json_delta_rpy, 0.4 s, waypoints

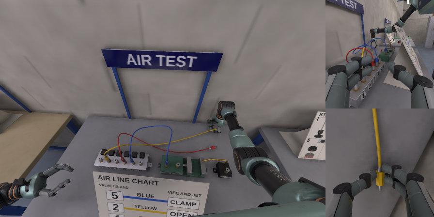R 568 -417 19, 0 0 -100, 99 16 0, 8, tips 0 -13 145, 12 11 146, -12 13 146. L 310 382 181, 20 -98 1, -98 -20 -8, 28, tips 0 23 145, 12 -22 147, -12 -22 146. Base. Camera 133 -7 739, 68 -7 -73, -10 -99 0

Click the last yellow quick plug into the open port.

{"right": {"position": {"x": -14.3, "y": 24.9, "z": 34.6}, "rotation": {"roll": 8.6, "pitch": -1.4, "yaw": -2.9}, "grip": 0.00, "thumb": {"thumb_x": 0.0, "thumb_y": 26.6, "thumb_z": -15.1}, "index": {"index_x": 0.0, "index_y": -21.0, "index_z": -10.5}, "middle": {"middle_x": 0.0, "middle_y": -22.5, "middle_z": -10.5}}, "left": {"position": {"x": -0.1, "y": 0.0, "z": 0.1}, "rotation": {"roll": 0.0, "pitch": -0.1, "yaw": 0.0}, "thumb": {"thumb_x": 0.0, "thumb_y": 0.7, "thumb_z": 0.5}, "index": {"index_x": 0.0, "index_y": -0.5, "index_z": 0.4}, "middle": {"middle_x": 0.0, "middle_y": 0.0, "middle_z": -0.1}}, "base": {"forward": 0.1, "left": 0.2, "turn_left": 0.0}}
